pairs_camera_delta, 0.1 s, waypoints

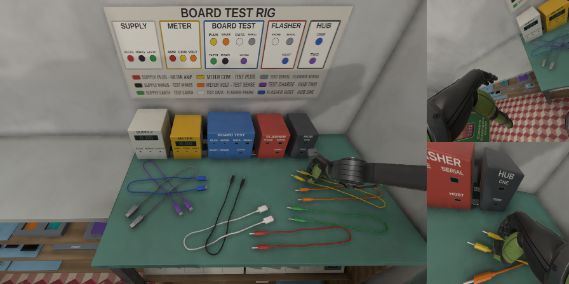R 348 126 743, -27 61 74, 45 -60 66, 8, tips 17 31 105, 18 64 107, 6 43 74, -10 40 66, -21 39 59. L -409 171 298, 0 74 67, 32 63 -70, 96, tips 15 12 123, 21 -106 124, 4 -106 125, -13 -107 122, -28 -104 102. Base. Head -19 42. Camera 586, 0 -74 -67

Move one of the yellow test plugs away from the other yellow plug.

R: position x=-3 y=+0 z=-1 rotation rx=+0.0 ry=-0.7 rz=-0.5 grip=+4 thumb thumb_x=+2 thumb_y=-4 thumb_z=+4 index index_x=-1 index_y=+0 index_z=+0 middle middle_x=+0 middle_y=+0 middle_z=+0 ring ring_x=+0 ring_y=+0 ring_z=+0 little little_x=+0 little_y=+0 little_z=+0 | L: position x=+0 y=+0 z=+1 rotation rx=-0.1 ry=-0.1 rz=+0.2 | base forward=+1 left=+0 turn_left=+0.1
